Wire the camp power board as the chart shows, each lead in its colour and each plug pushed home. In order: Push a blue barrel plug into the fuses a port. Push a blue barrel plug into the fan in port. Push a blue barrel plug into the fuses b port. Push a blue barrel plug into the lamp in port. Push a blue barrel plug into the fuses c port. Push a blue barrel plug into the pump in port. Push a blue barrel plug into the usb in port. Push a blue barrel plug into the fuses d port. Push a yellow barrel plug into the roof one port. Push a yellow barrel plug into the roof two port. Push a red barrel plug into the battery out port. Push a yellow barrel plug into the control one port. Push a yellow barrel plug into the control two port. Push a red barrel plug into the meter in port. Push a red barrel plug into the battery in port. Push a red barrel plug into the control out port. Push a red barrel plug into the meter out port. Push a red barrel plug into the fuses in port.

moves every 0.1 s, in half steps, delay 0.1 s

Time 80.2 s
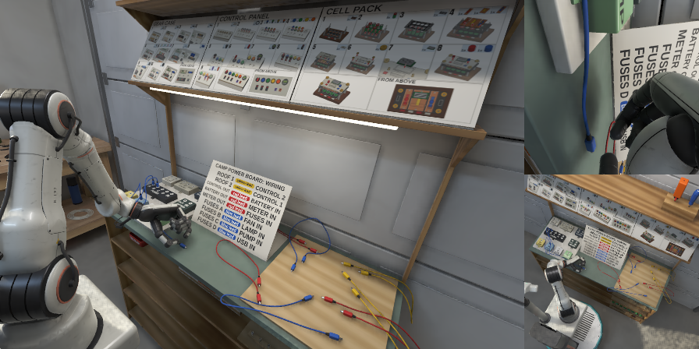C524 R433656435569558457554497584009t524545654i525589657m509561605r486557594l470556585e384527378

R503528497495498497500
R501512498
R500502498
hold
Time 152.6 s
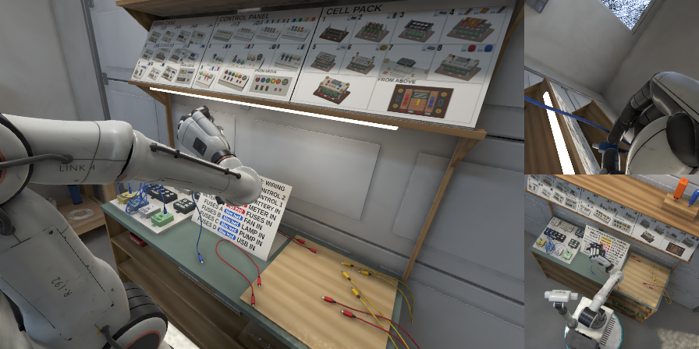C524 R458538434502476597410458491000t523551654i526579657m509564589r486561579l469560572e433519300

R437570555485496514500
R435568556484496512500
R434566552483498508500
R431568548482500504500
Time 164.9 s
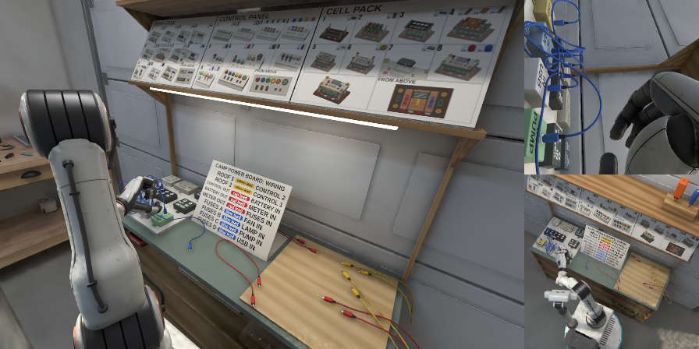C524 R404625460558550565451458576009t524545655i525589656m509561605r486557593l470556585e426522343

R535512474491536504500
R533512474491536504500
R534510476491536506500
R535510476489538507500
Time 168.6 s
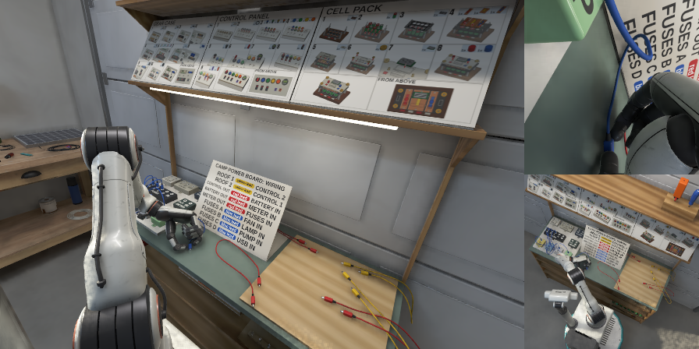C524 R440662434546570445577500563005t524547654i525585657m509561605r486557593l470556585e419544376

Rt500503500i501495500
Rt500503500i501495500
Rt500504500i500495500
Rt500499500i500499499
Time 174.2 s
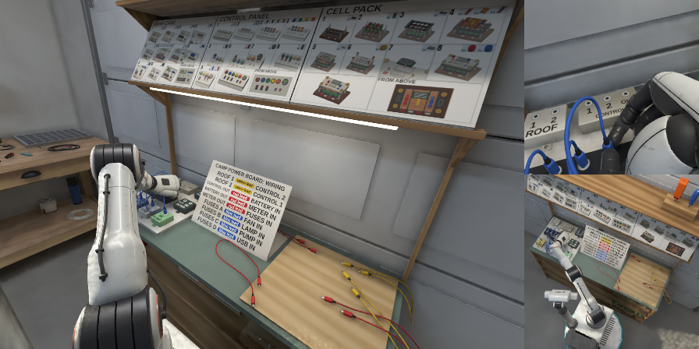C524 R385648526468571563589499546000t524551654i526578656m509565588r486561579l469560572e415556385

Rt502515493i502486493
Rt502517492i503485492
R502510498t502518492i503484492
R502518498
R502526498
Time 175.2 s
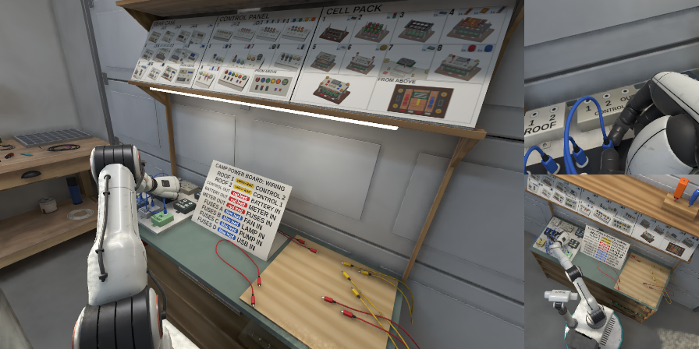C524 R385650526468571563589499546000t525551654i526578656m509565588r486561579l469560572e415557386

R500508500
R500506500
hold
hold
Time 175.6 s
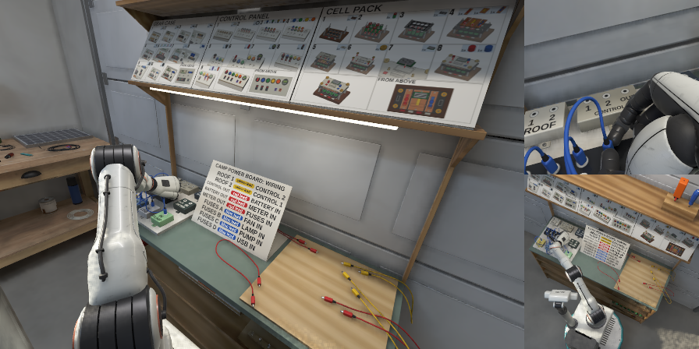C524 R385650526468571563589499546000t524551654i526578657m509565588r486561579l469560572e415557386

R502502500t502516493i503487492m500499502r500500501l501499501
R502498500t501507496i501496496m500498507r500498506l501498505
Rt500497499i499506499m499499510r500497512l501497509
R502496498t500494501i498510501m500497512r500499508l501498507
R503496495t500493501i498510501m500499509r500499504l500499503
R505494493t500495501i499505501m500499505r500500504l500500502
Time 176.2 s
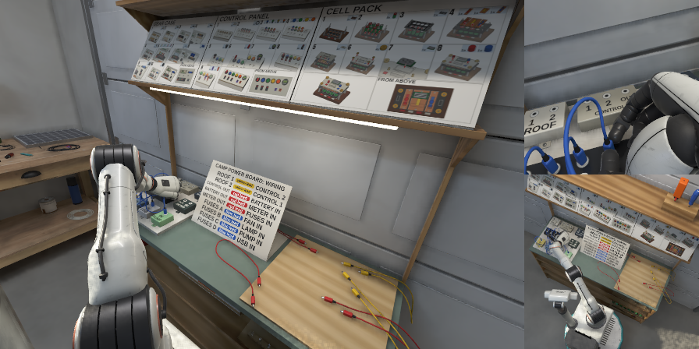C524 R385649526468571563589499546003t524548654i526584656m509562599r486558589l469556580e415557385

R510482479498500498500t500499500m500501503r500500503l500500502
R515464468r500500503l501500502
R516432462504500499500r500499502l501500502
R516406463510498498500r500499501
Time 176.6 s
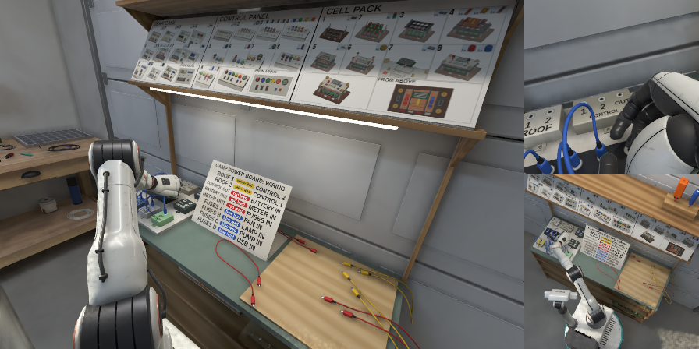C524 R387646523468572562589499546010t524544655i525589657m509562605r486558593l469556582e417552382

R517392465515496495500l500499502
R523396464519496492500
R535412453518494490500
R546428442516494488500
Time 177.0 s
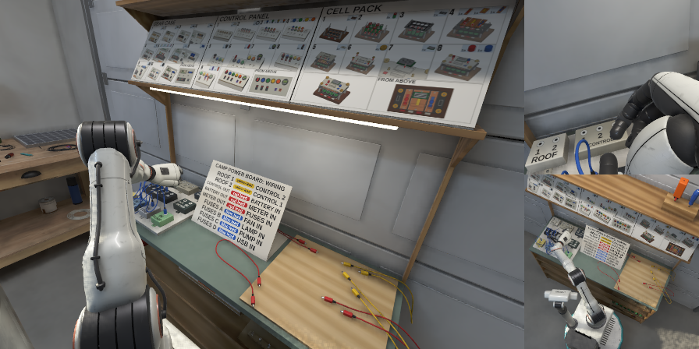C524 R391624516469566569588491547009t524545655i525589657m509562605r486557594l469555585e421538371

R558450431512494489500
R565466426509494488500
R571474422510496490500
R572476420510496490500
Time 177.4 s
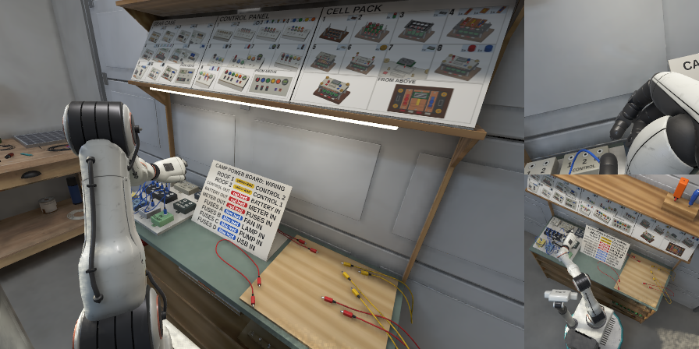C524 R404612502472561574584478550009t524545655i525589657m509562605r486557594l469555585e430527356

R572476420510494492500
R574476420511494493500
R572478420511494495500
R572478420511494495500
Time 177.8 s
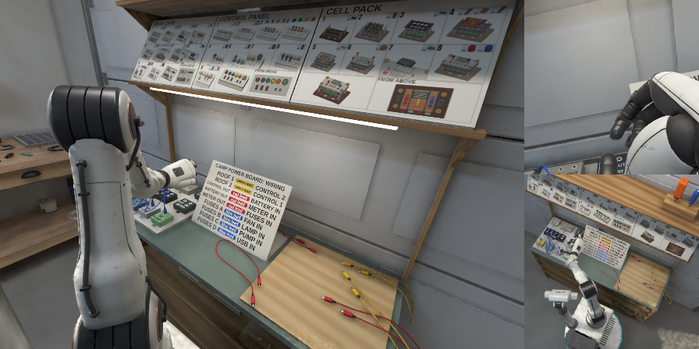C524 R419607485472557578580469551009t524545655i525589657m509562605r486557594l469555585e438519340

R572478420509496496500
R575478424510498498500
R578476445512498499500
R583476469512500499500
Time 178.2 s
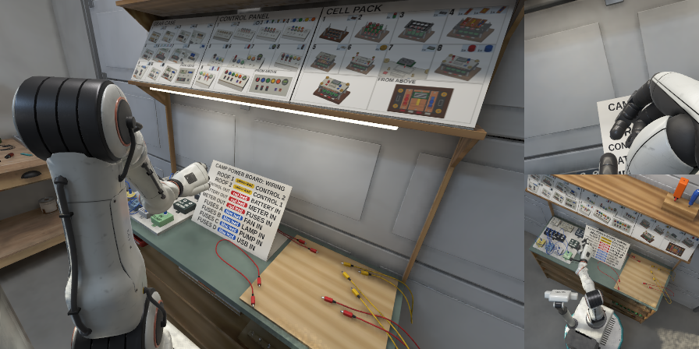C524 R435602469471551581577462551009t524545655i525589657m509562605r486557594l469555585e445516323

R590476488512502499500
R593476495512502499500
R595476493510504500500
R599474486510506500500
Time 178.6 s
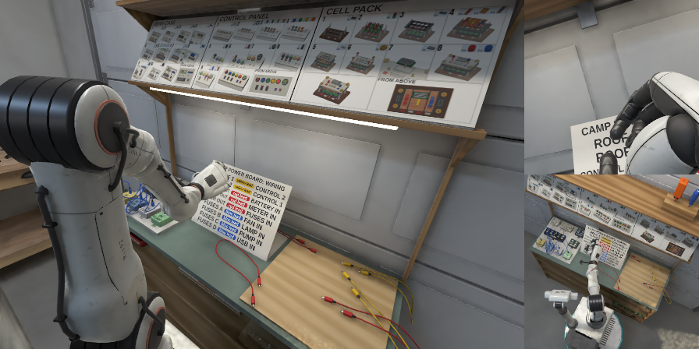C524 R454596465471544585576457548009t524545655i525589657m509562605r486557594l469555585e446516318

R599474478508506500500
R600478471508506500500
R595482466506506501500
R581488467504506501500
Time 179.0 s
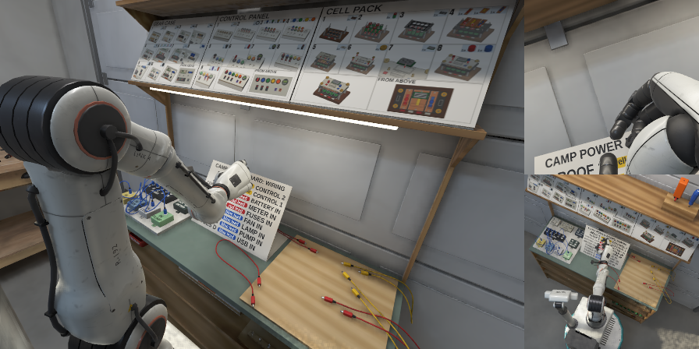C524 R476590461473538589578454543009t524545655i525589657m509562605r486557594l469555585e446516317

R549492479502506500500
hold
hold
hold
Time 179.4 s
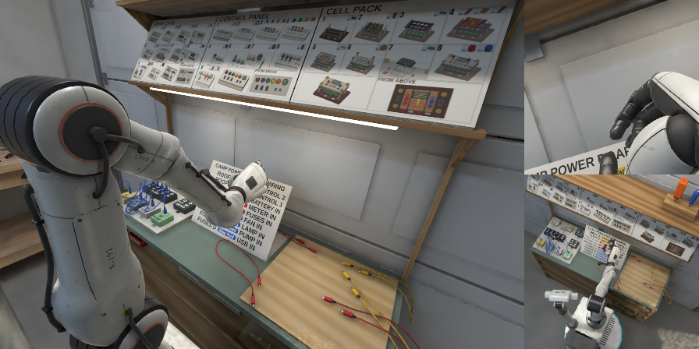C524 R487589457475537590579454541009t524545655i525589657m509562605r486557594l469555585e446516317

hold
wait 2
R500498500
hold
hold
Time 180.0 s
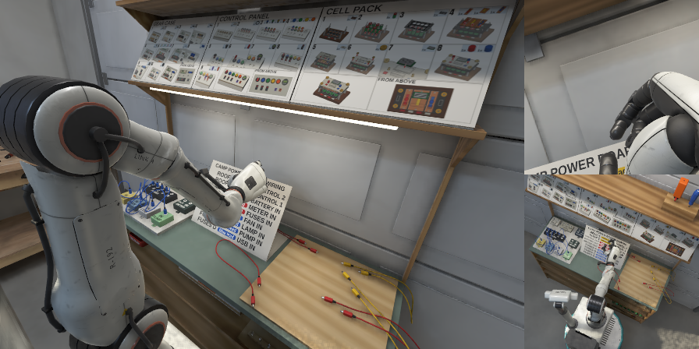C524 R487589458476537590579453540009t524545655i525589657m509562605r486557594l469555585e446516317

R500500498
hold
R520500489500502500500
R557500471500504502500
R584506452498506502500
R592516444495508505500
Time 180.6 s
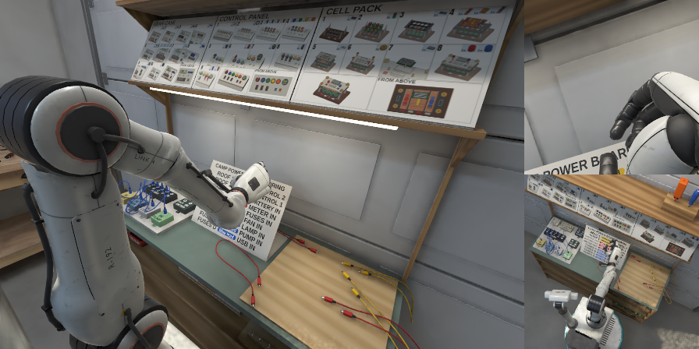C524 R493589455477537590580454539009t524545655i525589657m509562605r486557594l469555585e446516317

R589524439494508508500
R585530434494508508500
R578532429492508508500
R572534426490508510500
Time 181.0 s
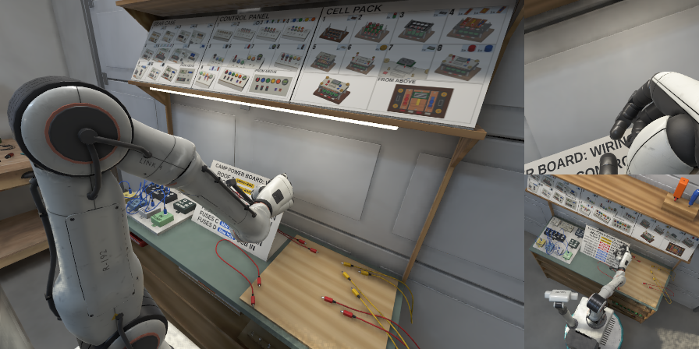C524 R512594442480539590584459537009t524545655i525589657m509562605r486557594l469555585e447516318

R564536422491506512500
R557536417491506512500
R552538414489506515500
R547538416489506515500
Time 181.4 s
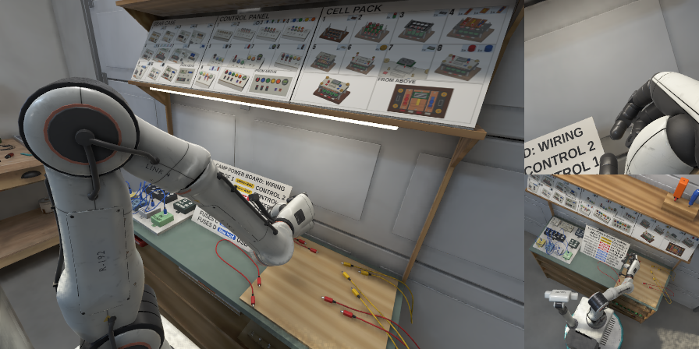C524 R527602425480544588588469535009t524545655i525589657m509562605r486557594l469555585e450516319

R553538426487502515500
R569538450487498515500
R585538468487494515500
R594538479487490513500
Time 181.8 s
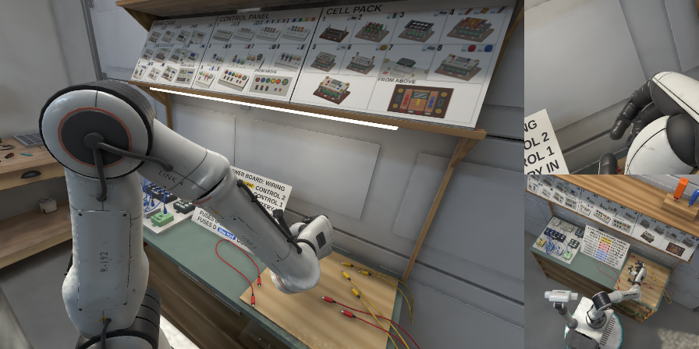C524 R540611409476548584592483536009t524545655i525589657m509562605r486557594l469555585e458517321

R593536483486488509500
R591534484487488507500
R589532484487490505500
R585532487484490504500
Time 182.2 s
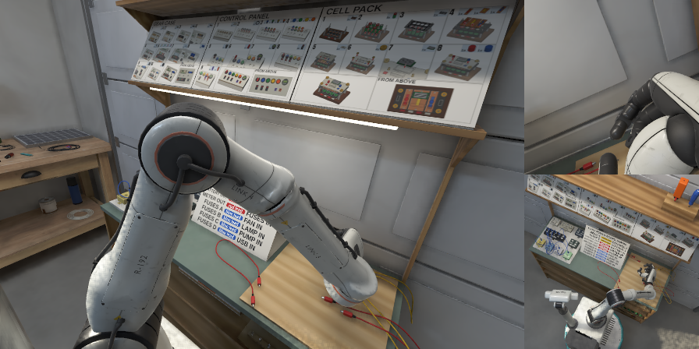C524 R559620405463553577589495546009t524545655i525589657m509562605r486557594l469555585e480523324

R583530487482490502500
R581528488481490498500
R579528488483492496500
R577530489481492496500
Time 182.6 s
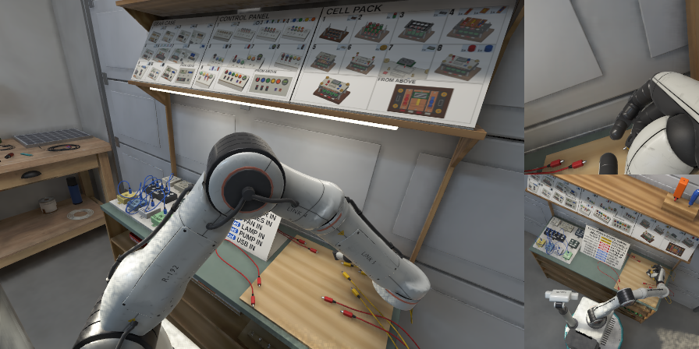C524 R578628402455561565584504554009t524545655i525589657m509562605r486557594l469555585e497533325

R572532490479492497500
R566538491479494497500
R552544494481494498500
R533548499482494500500
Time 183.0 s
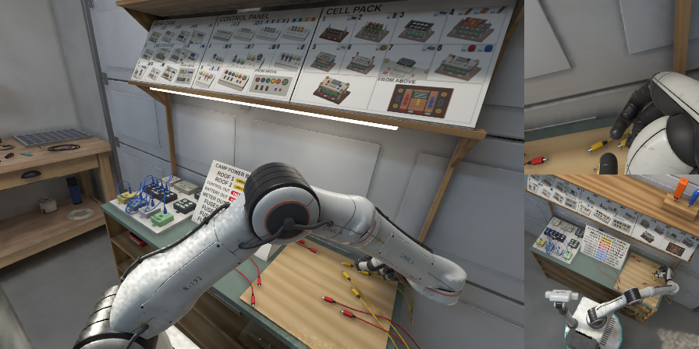C524 R594637399451570552580512559009t524545655i525589657m509562605r486557594l469555585e510544327

R515538501485496499500
R503516503
hold
hold
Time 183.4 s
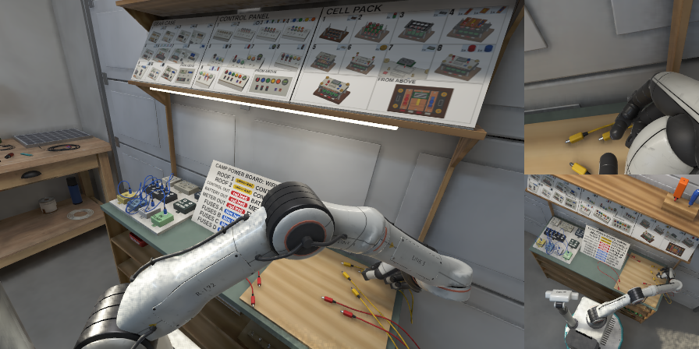C524 R599646398448574543577519561009t524545655i525589657m509562605r486557594l469555585e516552330

hold
hold
hold
R494496501
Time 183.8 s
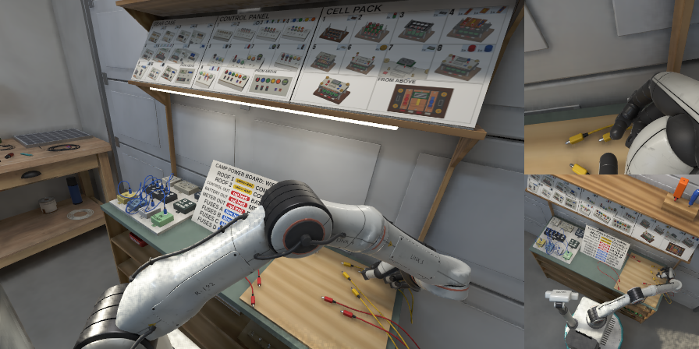C524 R599645398449575543578518560009t524545655i525589657m509562605r486557594l469555585e516551330

hold
hold
hold
R477502505500488498500
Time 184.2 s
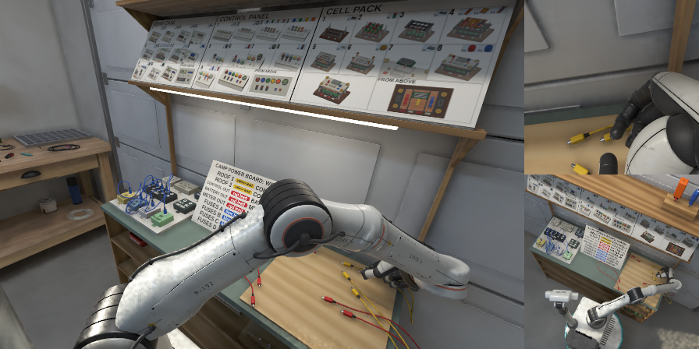C524 R599645399449575543578518560009t524545655i525589657m509562605r486557594l469555585e515551330

R456508514499474494500
R445512529500464490500
R448514541501458485500
R471516554502456481500
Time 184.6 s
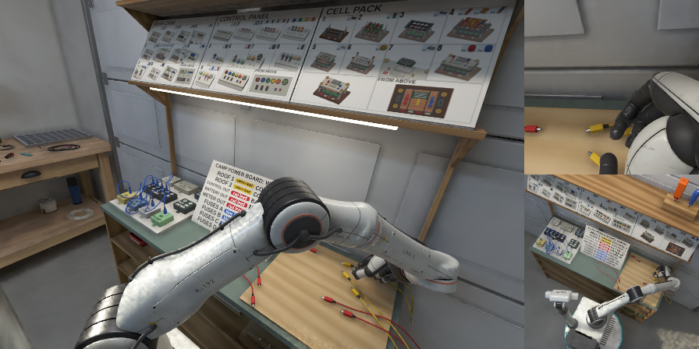C524 R590648402446578532565514575009t524545655i525589657m509562605r486557594l469555585e515551332

R497512560503458479500
R511514557505460476500
R513518550505464478500
R513528538505474485500
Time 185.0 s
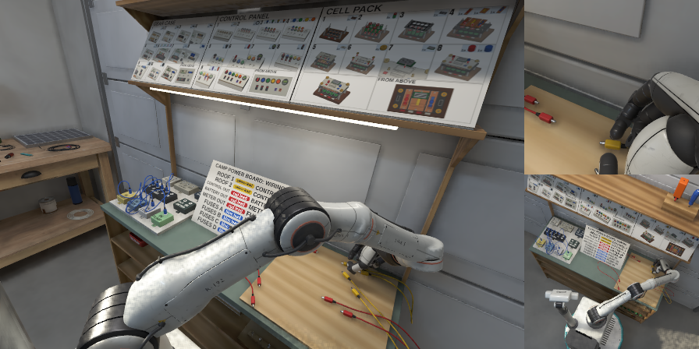C524 R590652414452586517539503592009t524545655i525589657m509562605r486557594l469555585e519559340

R508538525504484491500
R503538512
R501528504
R500512500500500502500
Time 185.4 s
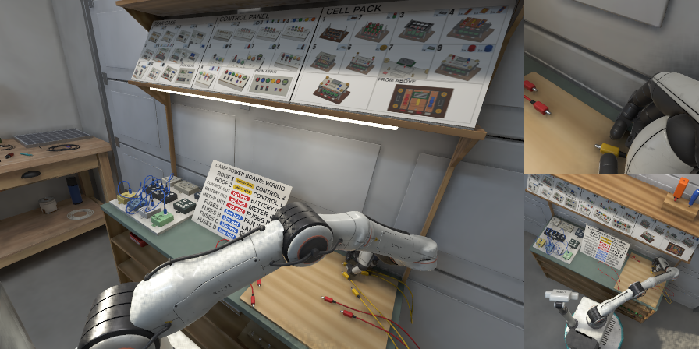C524 R592660419455588514529500596009t524545655i525589657m509562605r486557594l469555585e523570344

R498502498
hold
hold
Rt500505500i500495500
hold
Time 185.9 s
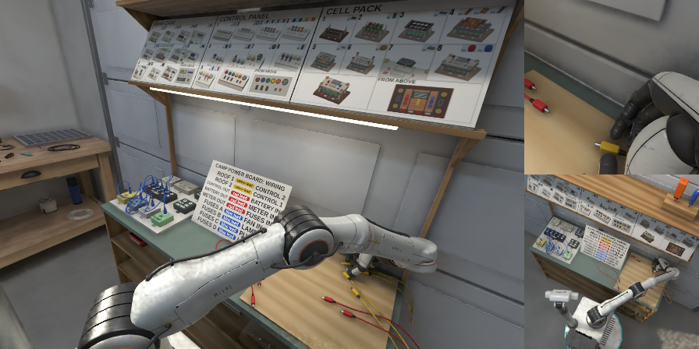C524 R592661419455588514529500596009t524545655i525589657m509562605r486557594l469555585e524572344

Ri501495500
Rt500502500i501495500
Rt500502500i501495500
Rt499503500i500495500
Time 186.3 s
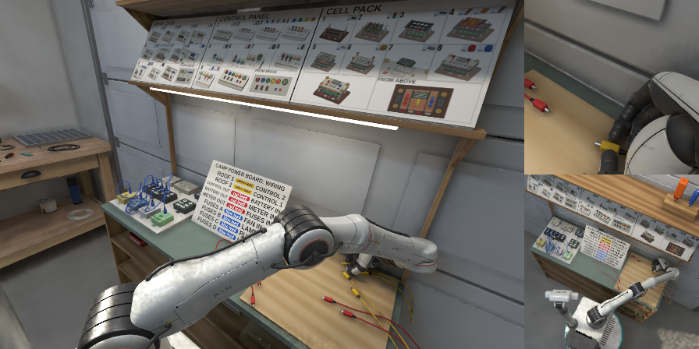C524 R592661419455588514529500596001t525549655i526583657m509562605r486557594l469555585e524572344

Rt499499500i499500500
Rt500503498i501496498m500500498r500500498l501501498
Rt501508496i502492495m500499495r500500496l501501496
Rt501512495i502489494r500500496
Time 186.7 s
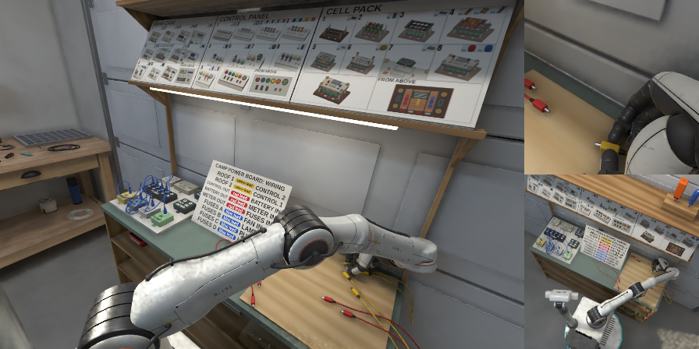C524 R592661419455588514529500596000t525550654i526581657m509562605r486557593l470555584e524572344

Rt501507497i501494496m500500495r500500496l501501496
Rt500504499i500495498m500500495r500500496l501501496
Rr500500496
Rm500500496r500501496l500501497
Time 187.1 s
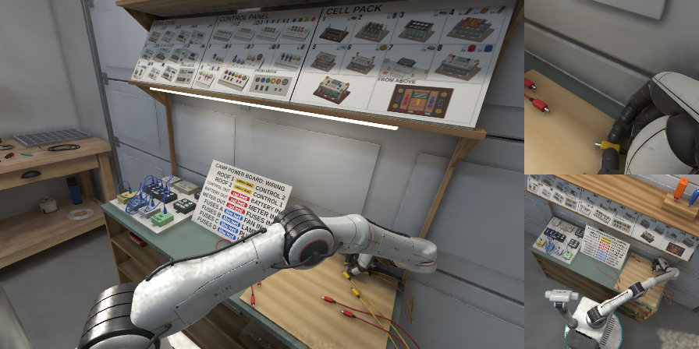C524 R592661419455588514529500596000t525551654i526580656m509561598r486557588l470557579e524572344

Ri501495498m500500496r499501496l500501497
hold
Rm500501496r499501496l500501497
hold
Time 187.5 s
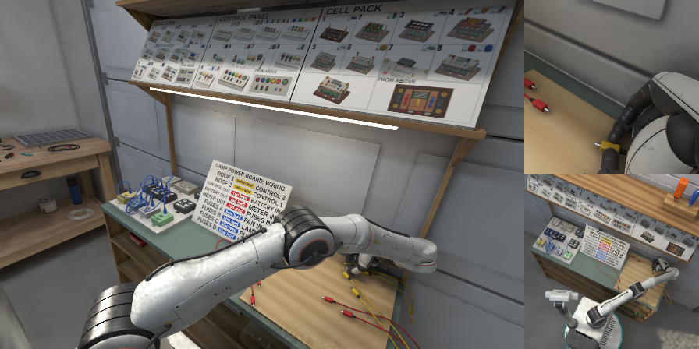C524 R592661419455588514529500596000t525551654i526580656m510561593r486558583l470558575e524572344

R500500498
Rm500502498r500502499l500501499
Rt500505498i501494497
Rt500507498i501493497r500502499
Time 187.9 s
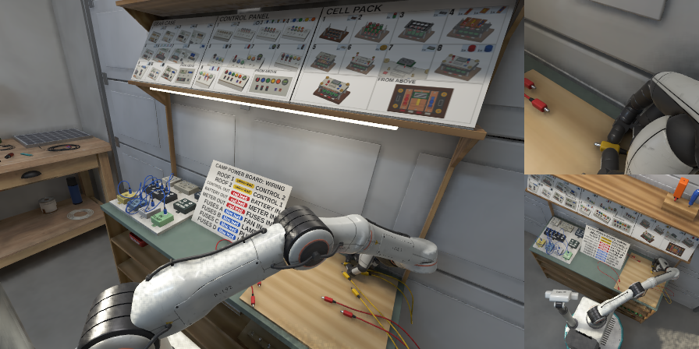C524 R592661419455588514529500596000t525551654i526580656m510564589r486559580l469560573e524572344

R498494498t501508497i502491496
R496472499501500496500t501510496i502490495
R495444497503500493500t501508496i501491495r500501499
R490412490504494489500t501507497i501493496
